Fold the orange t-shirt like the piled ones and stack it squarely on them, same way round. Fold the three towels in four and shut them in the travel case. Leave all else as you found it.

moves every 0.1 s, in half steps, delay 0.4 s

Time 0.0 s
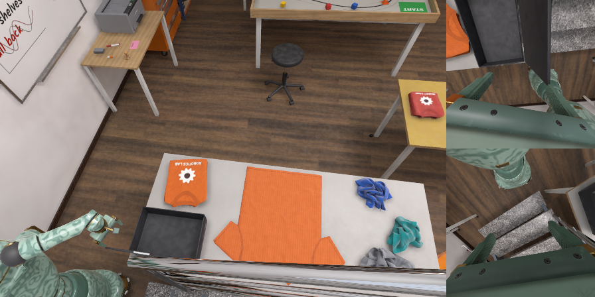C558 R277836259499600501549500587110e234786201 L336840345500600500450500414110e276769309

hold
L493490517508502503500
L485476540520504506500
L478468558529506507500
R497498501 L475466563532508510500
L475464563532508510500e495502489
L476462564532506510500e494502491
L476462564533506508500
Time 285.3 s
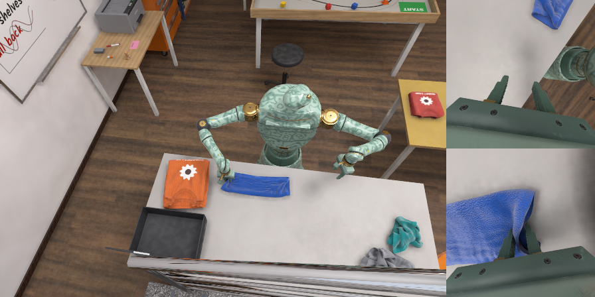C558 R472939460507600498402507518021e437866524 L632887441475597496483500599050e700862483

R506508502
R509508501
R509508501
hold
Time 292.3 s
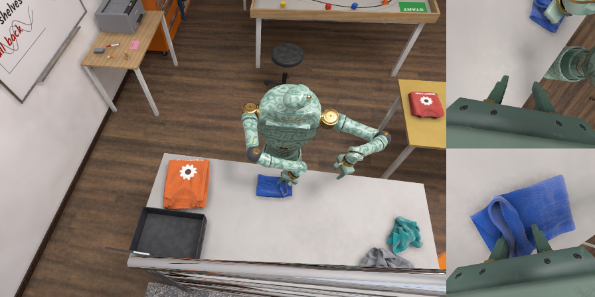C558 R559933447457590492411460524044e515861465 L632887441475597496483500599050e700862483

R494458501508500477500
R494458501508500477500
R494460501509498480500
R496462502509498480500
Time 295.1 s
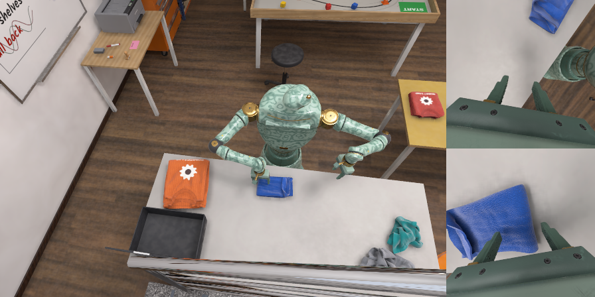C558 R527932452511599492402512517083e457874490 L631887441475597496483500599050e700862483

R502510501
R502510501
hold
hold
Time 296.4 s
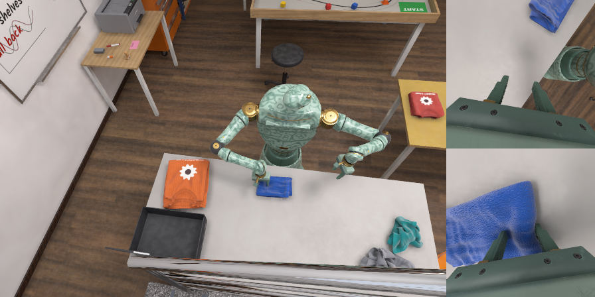C558 R530939452513599492403514518057e458878489 L631887441475597496483500599050e700862483

R510506499500498500491
R510506499
R510506499501500498492
R510506499
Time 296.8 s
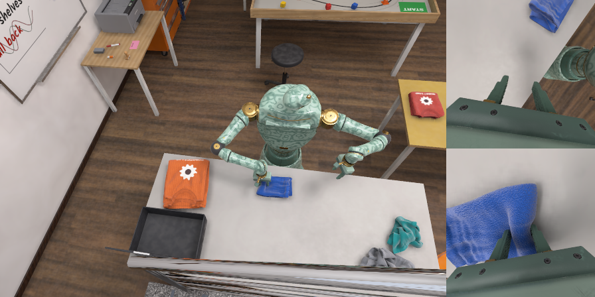C558 R532939451514599492403515517041e459879489 L632887441475597496483500599050e700862483

R510508499500500500490
R510508499500500500500
R510508499501500498490
R507508500
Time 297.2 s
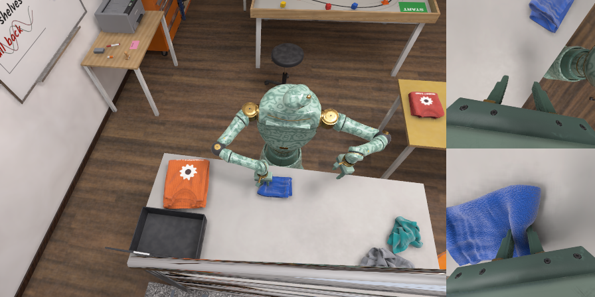C558 R534938451516598492403517517026e460879488 L632887441475597496483500599050e700862483

R506510502501500498492
R503510502501500498492
R502510501501500498493
hold
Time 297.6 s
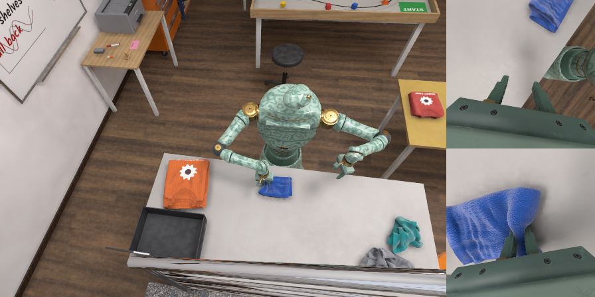C558 R535938450517598491403518517016e461879487 L632887441475597496483500599050e700862483

hold
hold
hold
hold
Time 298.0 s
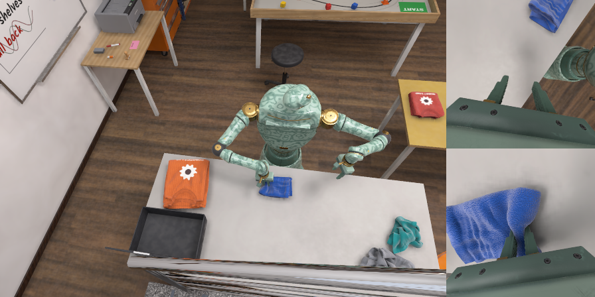C558 R536938450518598491403519516015e461880487 L631887441475597496483500599050e700862483

R506492502502502504500
R512474501502502508500
R514462500502500508500
R513456499502500508500
R510454499502502508500
R511454498502502508500
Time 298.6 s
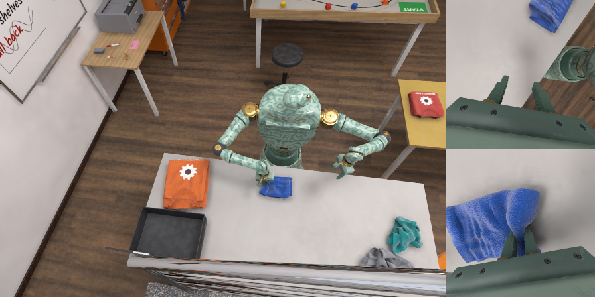C558 R537936450517598492403518517014e462879487 L631887441475597496483500599050e700862483

R514450497500500507500
R516448498500500507500
R518446498502500508500
R517446497502502508500
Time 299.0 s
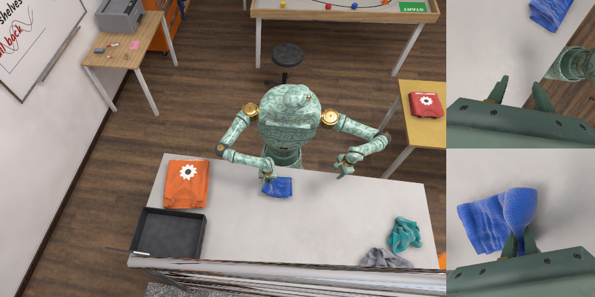C558 R539927450511599493402512517014e465873482 L632887441475597496483500599050e700862483

R517446497500502507500
R517446497500500507500
R518446498502500508500
R515446496502500508500
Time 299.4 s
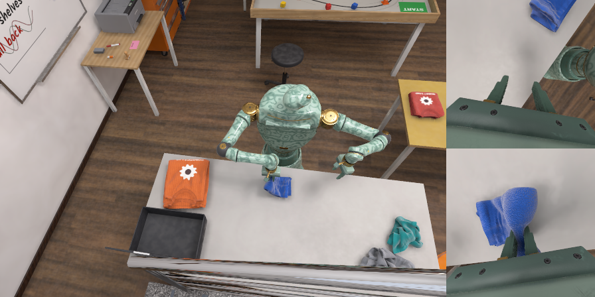C558 R543916449506600493402507517014e470865477 L631887441475597496483500599050e700862483

R503442495
R490438493
R481436492499502502500
R480436494
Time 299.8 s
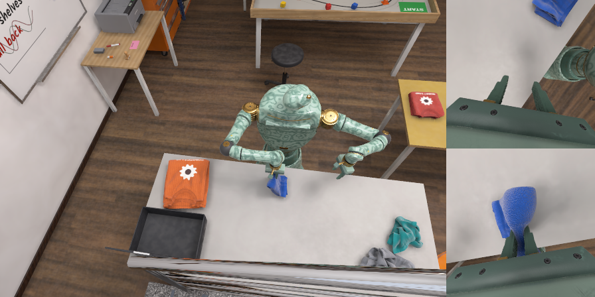C558 R546905448501600494402502518014e476856474 L631887441475597496483500599050e700862483

R483436493
R481438492
R474440492
R468442493
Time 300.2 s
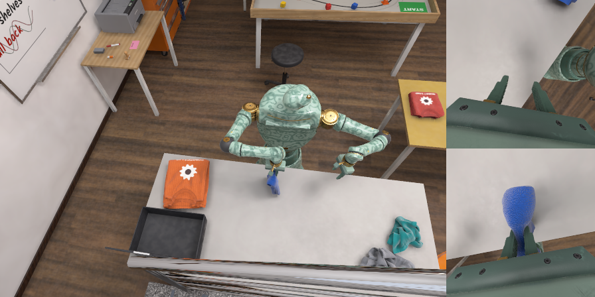C558 R544892447499600493402500518014e477848474 L631887441475597496483500599050e700862483

R467444492
R465446491
R465446491
R468448493
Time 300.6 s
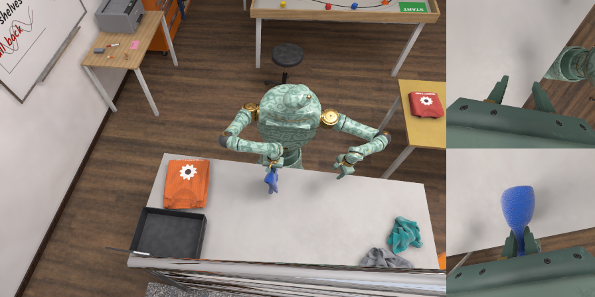C558 R539879445499600493402500518014e475839477 L632887441475597496483500599050e700862483

R481466497
R494486498
hold
hold
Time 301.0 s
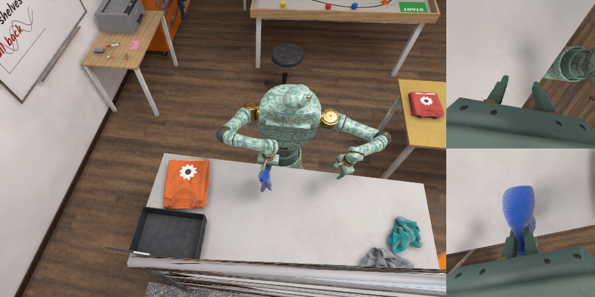C558 R532868443499600493402501518014e472832482 L632887441475597496483500599050e700862483

hold
B500497503
B499490508
B498482514
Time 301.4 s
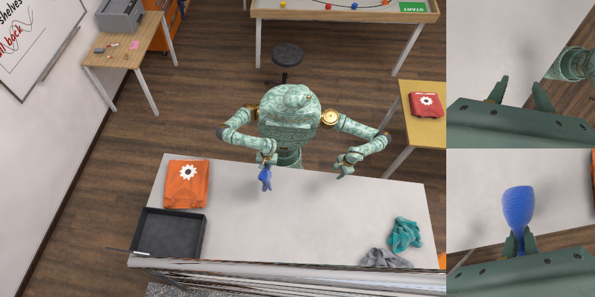C558 R531865442499600493402500518014e472829484 L632888441475597496483500599050e700862483

R495500504 B497474520
B496466526
B495459532
B495454537
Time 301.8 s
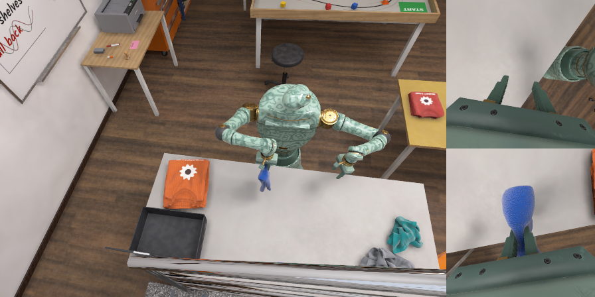C558 R530865442499600493401500517014e471829483 L631888442474597495481500598050e699862485

B495449541
B495444544
B495440547
R497498501500498500500 B495438549
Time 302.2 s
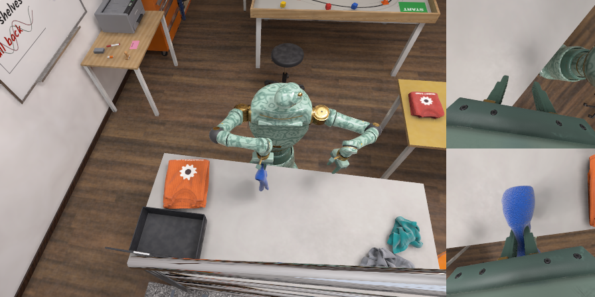C558 R525865443500600493400500509014e464829479 L625888452475597493473500596050e691862498

B495436550
B494436551
B494436551
B494438549
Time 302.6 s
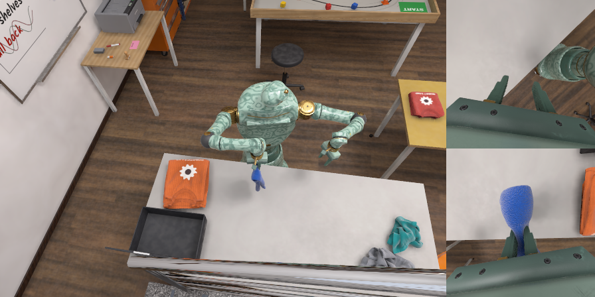C558 R517865443500600493400500496013e452829471 L615887465476597490461500592050e675862519

B495440547
B495444544
B495448540
B495454536
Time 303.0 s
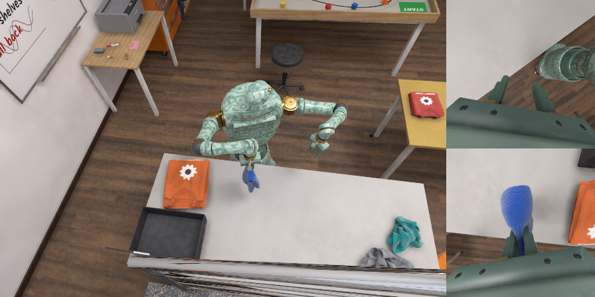C558 R508865442501600493402500481013e439829460 L602887478478597486448500585050e653862540

B496460532
B497467527
B497474520
B498482514
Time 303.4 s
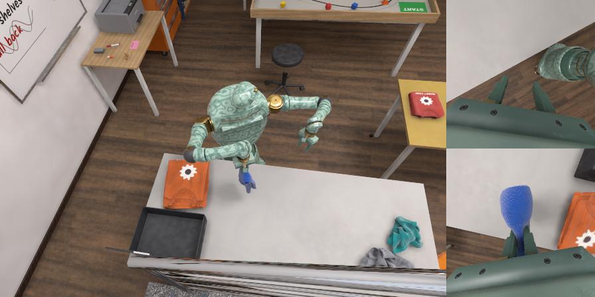C558 R500865440502600493405500469013e430829449 L589887488480597484437500578050e631862556

B499490508
hold
hold
hold
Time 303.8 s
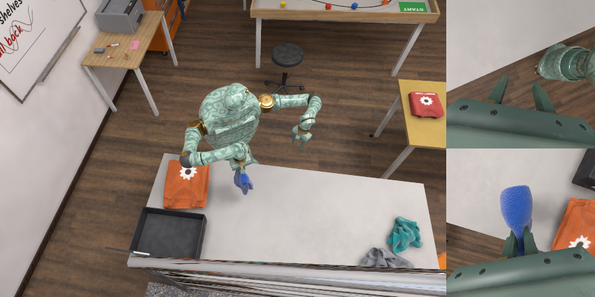C558 R496865438503600494408500462013e425829442 L581887492481597482432500573050e616862564

hold
hold
hold
hold
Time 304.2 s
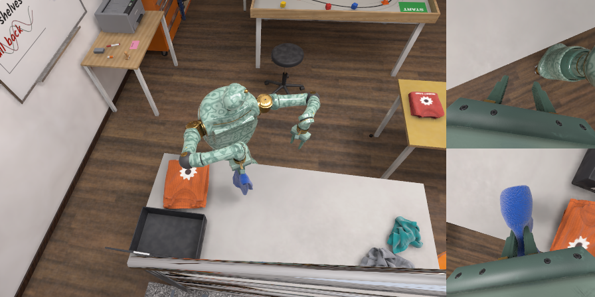C558 R496865438503600494408500461013e424829440 L580888493481597482431500573050e614862566

hold
hold
hold
hold
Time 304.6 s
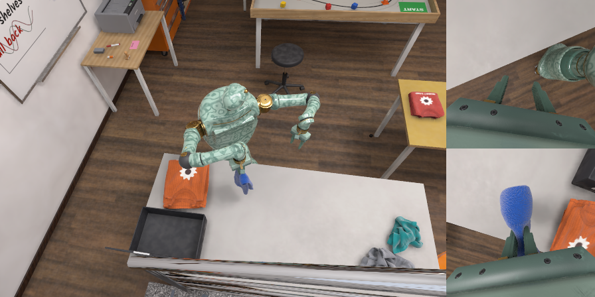C558 R496865438503600494408500461013e424829440 L580887493481597482431500573050e614862566

hold
hold
hold
hold
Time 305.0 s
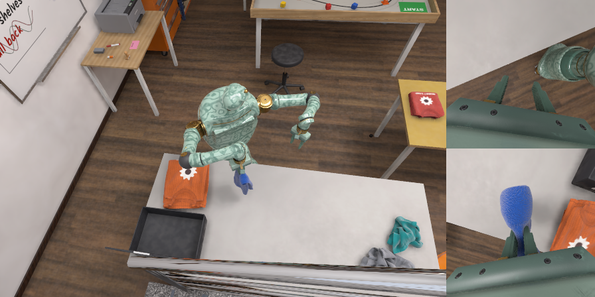C558 R495865438503600494408500461013e424829440 L580887493481597482431500573050e614862566

hold
hold
hold
hold
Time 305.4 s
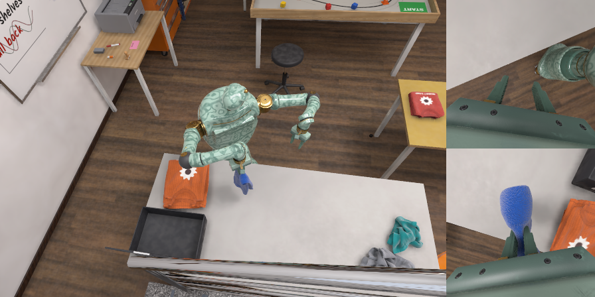C558 R495865438503600494408500461013e424829440 L580887493481597482431500573050e614862566

hold
hold
hold
hold
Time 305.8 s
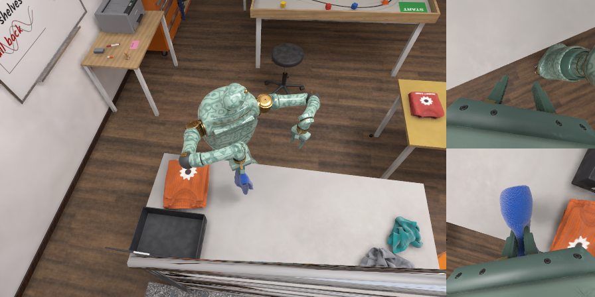C558 R495865438503600494408500461013e424829440 L580887493481597482431500573050e614862566

hold
hold
hold
hold
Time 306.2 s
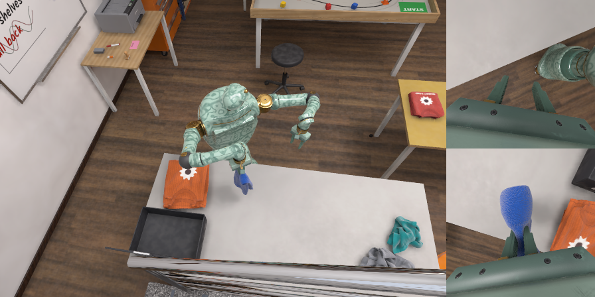C558 R495865438503600494408500461013e424829440 L580887493481597482431500573050e614862566

hold
hold
R473492479497504501500
R447484460496508502500
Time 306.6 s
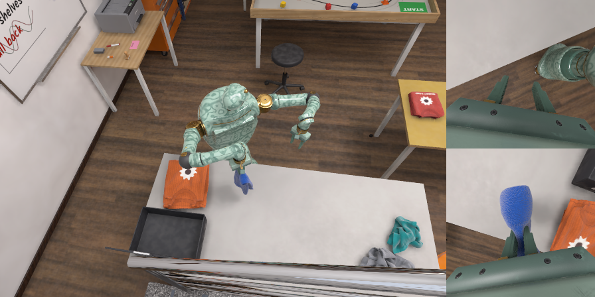C558 R495865438503600494408500461013e424829440 L580887493481597482431500573050e614862566

R433480450494510501500
R434480448494512501500
R435480449494512501500
R437480450495512504500
R437480450495512504500
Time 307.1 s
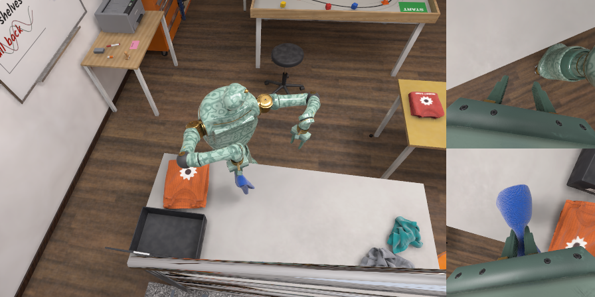C558 R490864434502600492407499464013e419828441 L580888493481597482431500573050e614862566

R435480449494514501500
R435482449494514501500
R435482449493514503500
R437480450493514503500
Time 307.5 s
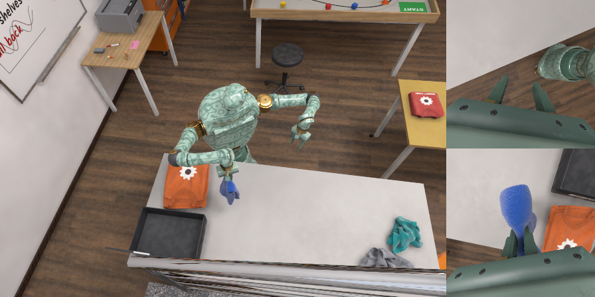C558 R477860423501599489404498472013e408826443 L580887493481597482431500573050e614862566

R436480452494514501500
R430488453496514502500
R428498456497516501500
R427502458498516499500
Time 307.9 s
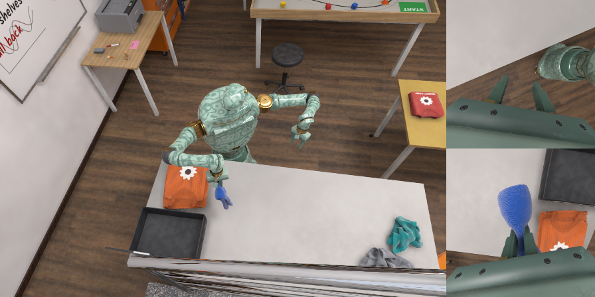C558 R463856412499599485402496481013e400825446 L580887493481597482431500573050e614862566

R425500457498514499500
R427500458498514499500
R427502458498516499500
R428502456499516497500
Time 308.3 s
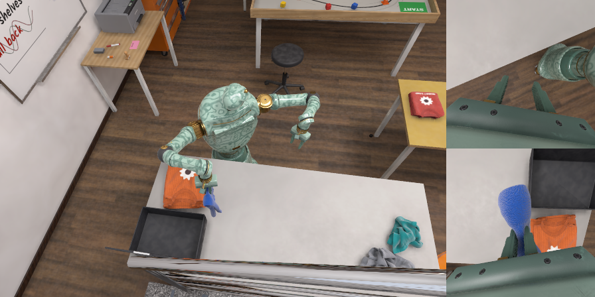C558 R449854402497599483401495490013e394825449 L580887493481597482431500573050e614862566

R426500455499514497500
R425500457498514499500
R429504459498514499500
R447514464500512500500
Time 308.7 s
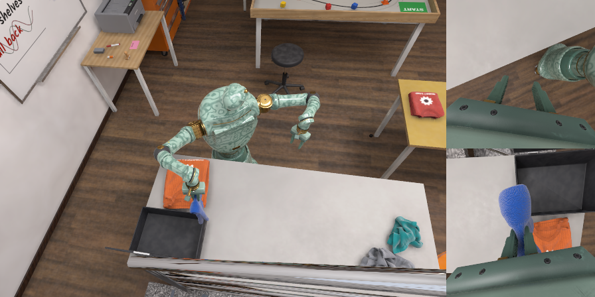C558 R433855393497598483400497500013e388827451 L580887493481597482431500573050e614862566

R464524468503510499500
R473528472503508499500
R475530473501508498500
R472530474501508498500
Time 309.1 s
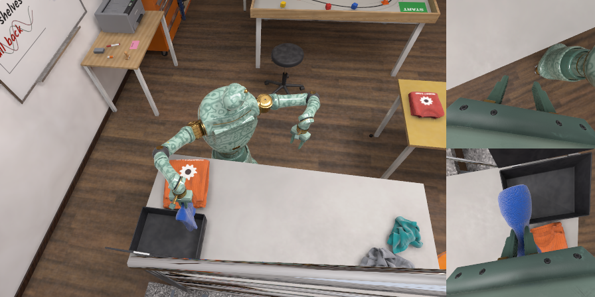C558 R418855383498599483400499509013e387828451 L580887493481597482431500573050e614862566

R473532475503508499500
R482538483503506499500
R494546494
R498552499503502499500
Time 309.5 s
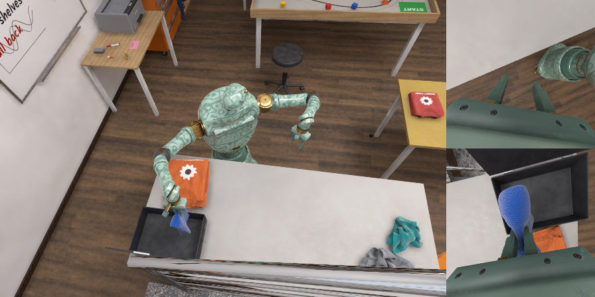C558 R411861377497599485401500514013e388831449 L580887493481597482431500573050e614862566

R496554499
R497554498503502499500
R497550501
R499530502501502498500
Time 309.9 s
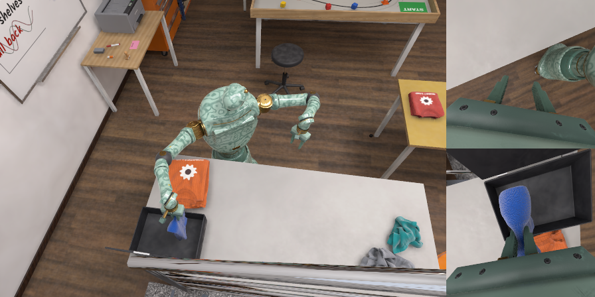C558 R407870373497599487402500518013e389835447 L580887493481597482431500573050e614862566

R499508502
hold
hold
hold
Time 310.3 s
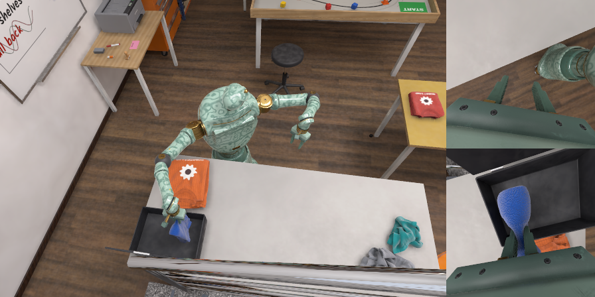C558 R407881373498599489402499518013e387841446 L580887493481597482431500573050e614862566

R500498500500504500500
R506504499
R514516497
R522528493
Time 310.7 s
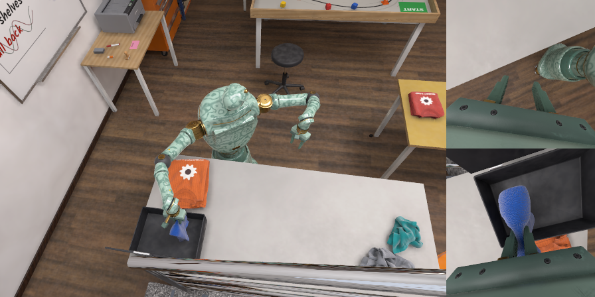C558 R407883373498599490402500518013e386842446 L580887493481597482431500573050e614862566

R526532491
R515528496
R489522502
R467520507
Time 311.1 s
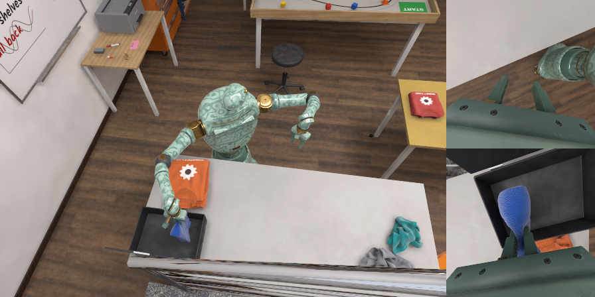C558 R408884372498599490402500519013e387842446 L580887493481597482431500573050e614862566

R459520506
R461522508
R464524507
R464524507
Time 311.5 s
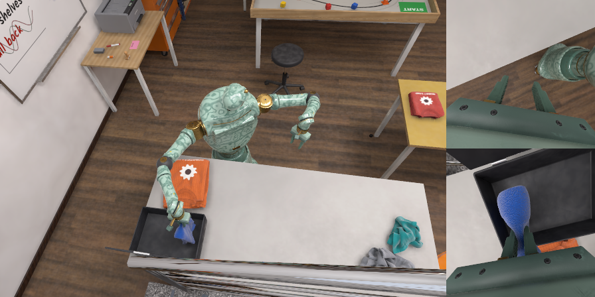C558 R410890371498599490402500519013e387845445 L580888493481597482431500573050e614862566

R464526507
R464526507
R464526507
R467526507
